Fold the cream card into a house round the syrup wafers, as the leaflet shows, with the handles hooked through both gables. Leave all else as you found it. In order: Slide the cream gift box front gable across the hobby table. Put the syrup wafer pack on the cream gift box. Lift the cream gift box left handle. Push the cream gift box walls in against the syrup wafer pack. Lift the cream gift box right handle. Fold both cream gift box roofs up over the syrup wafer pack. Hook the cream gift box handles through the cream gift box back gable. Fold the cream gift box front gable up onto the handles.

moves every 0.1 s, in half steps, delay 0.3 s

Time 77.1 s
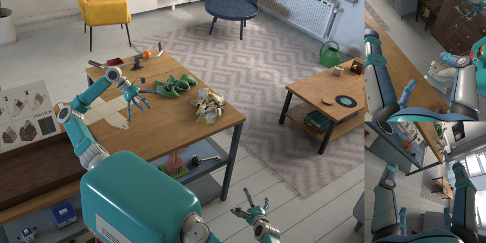C540 R586797477492543590594473521126t500427623i572500623m500572623r428500623e582755360 L470764590568569473544433440065t500545623i596500608m500466615r404500608e385774578

L474540533485460534500t500491496i500500501m500504498r500500501
L476540532487460533500t500493499i496500503m500513494r504500503
L478540532487458533500t500503501i499500500m500500501r501500500
L479540534489458533500t500501497m500497501
L477540534491456532500t500500497m500495502
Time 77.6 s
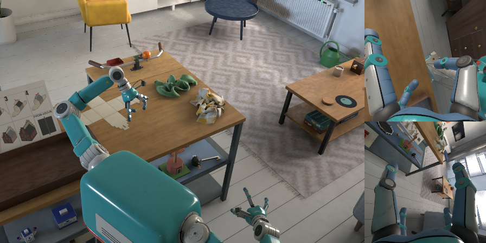C540 R586797477492543590594473521126t500427623i572500623m500572623r428500623e582755360 L462777601548586482583449477040t500528614i596500609m500475610r404500609e383765576

L476540532494456529500i506500495m500497501r494500495
L476540532496454528500
L479540534498454530500i503500497r497500497
L479540534500454527500i502500498r498500498
L478542532504454526500
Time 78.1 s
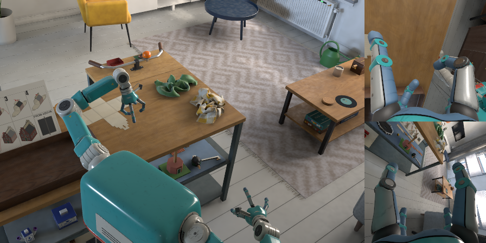C540 R586797477492543590594473521126t500427623i572500623m500572623r428500623e582755360 L456788609530595489595472515043t500529611i594500611m500472611r406500611e385764577

L476542532506454525500
L475544535505458524500
L474546537505466517500
L471552542503476511500
L468556545502484508500
